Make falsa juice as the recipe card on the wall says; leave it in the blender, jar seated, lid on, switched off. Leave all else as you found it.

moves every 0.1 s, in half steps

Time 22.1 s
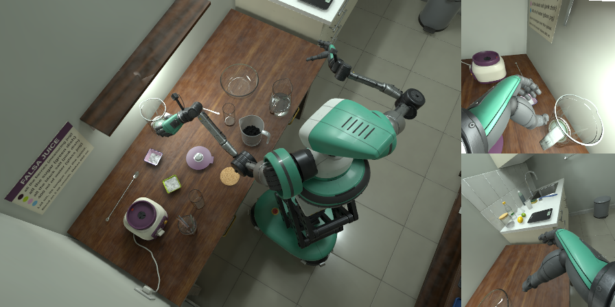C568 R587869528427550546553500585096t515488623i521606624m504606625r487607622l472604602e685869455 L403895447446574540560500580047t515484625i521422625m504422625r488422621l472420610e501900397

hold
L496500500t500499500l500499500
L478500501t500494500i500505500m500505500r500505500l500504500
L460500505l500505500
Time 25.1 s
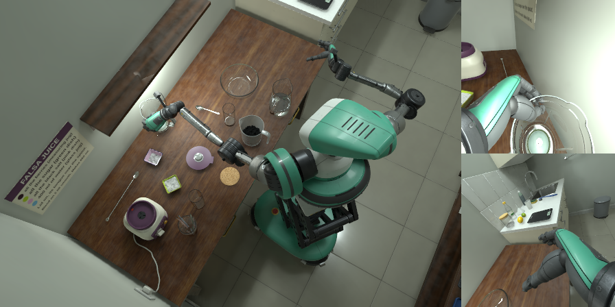C568 R587869528427550546553500585096t515488623i521606624m504606625r487607622l472604602e685869455 L379910458446574540560499580001t515463624i521446626m504447626r488445622l472445610e487882405

Lt500497500r500504500
Lt502477490i499514494m501508496r500507500l500505499
Lt506457474i497526486m501515493
Lt510447456i496534478m501519489r501510495
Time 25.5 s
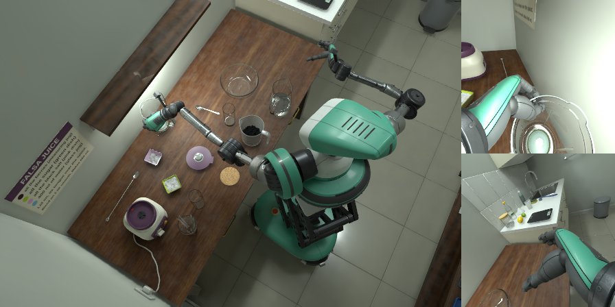C568 R587869528427550546553500585096t515488623i521606624m504606625r487607622l472604602e685869455 L379910458446574540560499580000t516460624i522448626m505449625r487450623l472450609e487882405

Lr502510495
Lt510448457i496535478m501519489
L500498500500500500500
Li496536477
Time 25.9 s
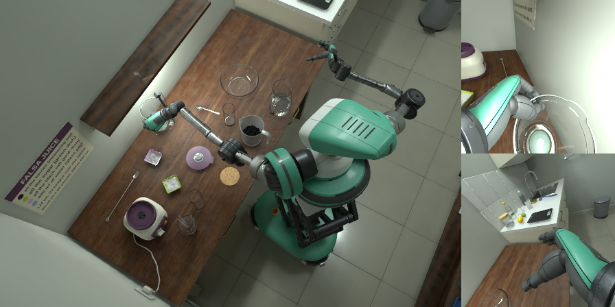C568 R587869528427550546553500585096t515488623i521606624m504606625r487607622l472604602e685869455 L379910458446574540560500580000t516459623i521448626m504449625r487452622l472451609e487882405

L501496498
L507484495
L515468490
L531454483
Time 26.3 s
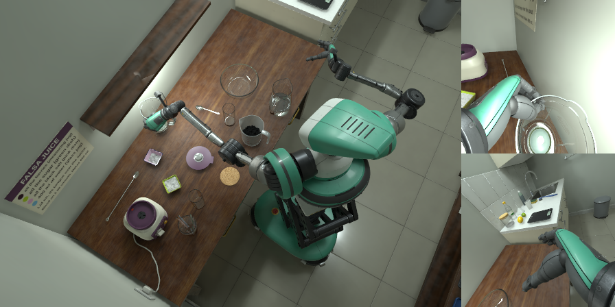C568 R587869528427550546553500585096t515488623i521606624m504606625r487607622l472604602e685869455 L380909458446575540560500580000t516460624i521448626m504450625r488453622l472451609e488884405

L546448473
L559448465
L561450462
L554462466
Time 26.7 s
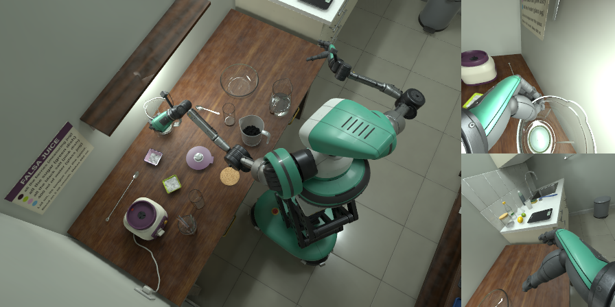C568 R587869528427550546553500585096t515488623i521606624m504606625r487607622l472604602e685869455 L390899452446574540560500580000t516460624i521449626m504450625r488453622l472451609e494894401

L540472475
L523484488
hold
L503496499
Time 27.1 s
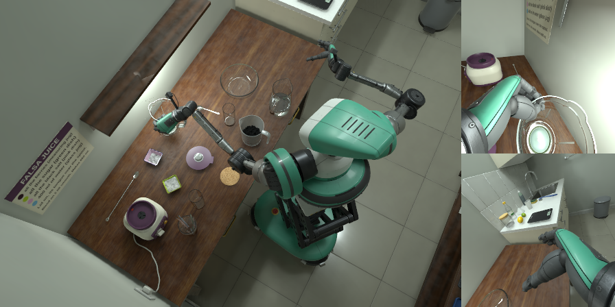C568 R587869528427550546553500585096t515488623i521606624m504606625r487607622l472604602e685869455 L397895448446574540560500580000t516460624i521449626m504450625r488453621l472451609e497897399

hold
L501496498
hold
hold
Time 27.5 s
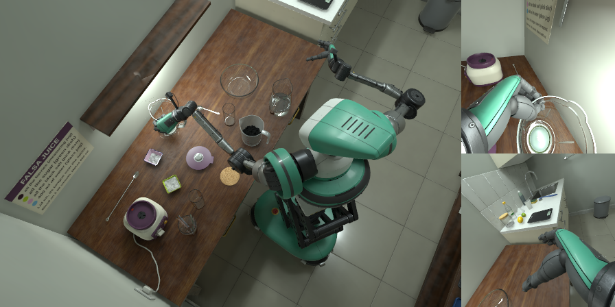C568 R587869528427550546553500585096t515488623i521606624m504606625r487607622l472604602e685869455 L396895448446574540560500580000t516460624i521449626m504450625r488453621l472451609e497897399

hold
L501494498
hold
L501496498503500499500
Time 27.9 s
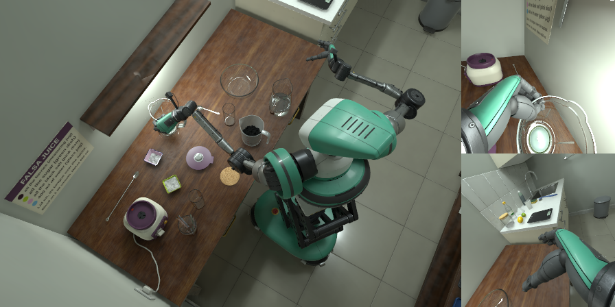C568 R587869528427550546553500585096t515488623i521606624m504606625r487607622l472604602e685869455 L396894448446574540560501580000t516460624i521449626m504450625r488453621l472451609e497897399

hold
hold
L497488477501502498500
L491480456
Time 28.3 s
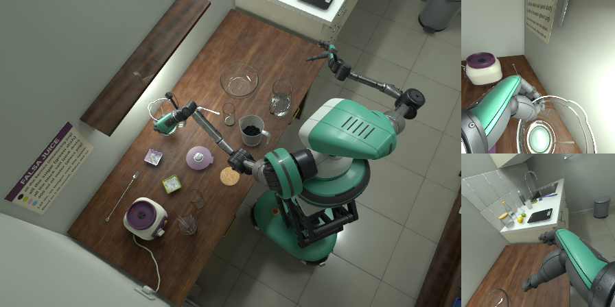C568 R587869528427550546553500585096t515488623i521606624m504606625r487607622l472604602e685869455 L396894447447574540560500580000t516460624i521449626m504450625r488453621l472451609e497897399

L484472428501504498500e486512464
L481468417502506497500
L480466407502508497500
L479464405502508497500t509447457m502517490
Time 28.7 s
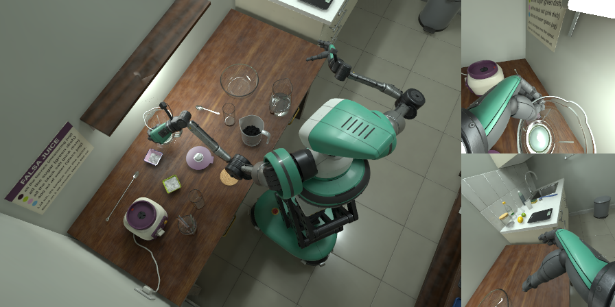C568 R587869528427550546553500585096t515488623i521606624m504606625r487607622l472604602e685869455 L392888431450575543564499577000t516460624i521449626m504450625r488453621l472451609e494899391

L479464405501506498500
L479464405501506498500
L478464406501506498500
L476462405501508498500e473492459
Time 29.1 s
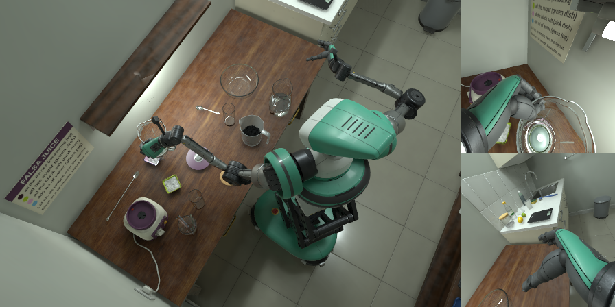C568 R587869528427550546553500585096t515488623i521606624m504606625r487607622l472604602e685869455 L387882412452575546568498574000t516460624i521449626m504450625r488453621l472451609e490900384

L478462406501506498500
L479462405502506497500
L478464406502506497500
L476462405501506498500
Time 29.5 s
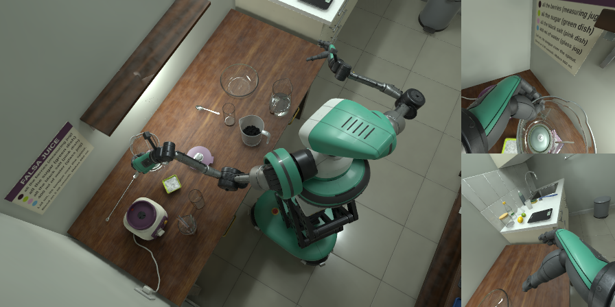C568 R587869528427550546553500585096t515488623i521606624m504606625r487607622l472604602e685869455 L382874393456575549571496570000t516460624i521449626m504450625r488453621l472451609e484896377

L478462406501506498500
L478460406501506498500
L478460406502506497500
L476464405502508497500
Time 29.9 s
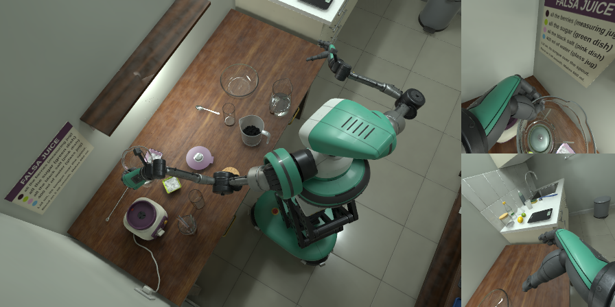C568 R587869528427550546553500585096t515488623i521606624m504606625r487607622l472604602e685869455 L377867374459575551575495566000t516460624i521449626m504450625r488453621l472451609e477890370

L480472403502508497500t508447457r502508495
L484480400501510498500e476466454
L485490399501510498500
L486496397502510497500
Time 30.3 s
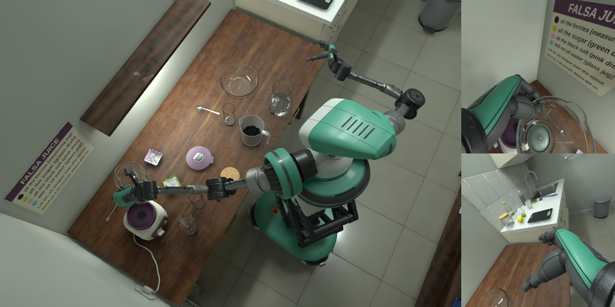C568 R587869528427550546553500585096t515488623i521606624m504606625r487607622l472604602e685868455 L373863354464575555579494560000t515460624i521449626m504450625r488453621l472451609e471883362

L487500398500510496500
L490498402500510496500
L491502419502510497500
L493506440
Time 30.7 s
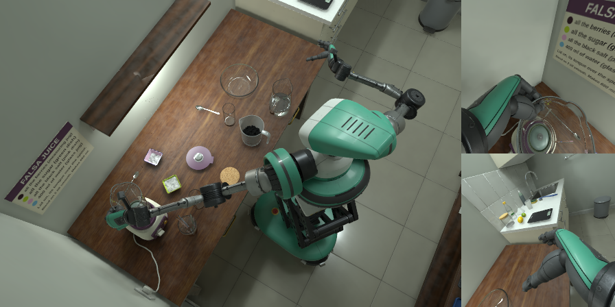C568 R587868528427550546553500585096t515488623i521606624m504606625r487607622l472604602e685868455 L370864335470575559584491554000t515460624i521449626m504450625r488453621l472451609e468874353

L497520468501502498500
L500528488
L503524499499500497500
hold
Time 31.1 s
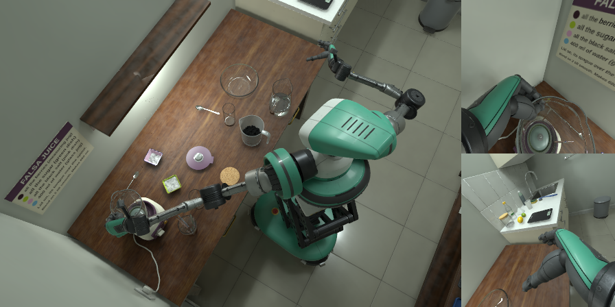C568 R587869528427550546553500585096t515488623i521606624m504606625r487607622l472604602e685869455 L370869331471575559585491552000t515461624i521449626m504450625r488453621l472451609e468875352

hold
hold
hold
L502498501
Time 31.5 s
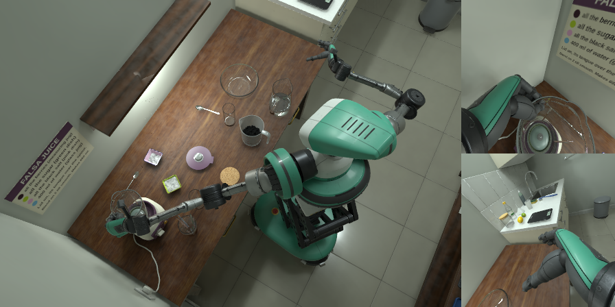C568 R587868528427550546553500585096t515488623i521606624m504606625r487607622l472604602e685869455 L370869331471576559585491552000t515460624i521449626m504450625r488453621l472451609e468875352

L501502503504500500500t509447457r501507496
L501506503506500501500
L502508501508500502500
L502508501
